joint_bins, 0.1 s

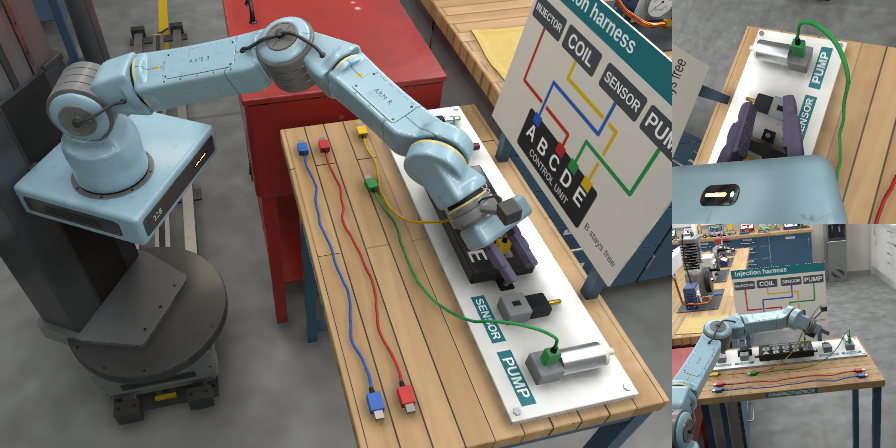R joints -20 72 -71 59 -101 -32 2, 861 -139 113, 71 -43 -55, -53 -85 -1, 33. Torso joints 429. Base. Camera 785 -687 744, -22 64 -73, 95 33 1

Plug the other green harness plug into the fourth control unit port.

133 119 140 116 111 98 154 102 128 128 128 128
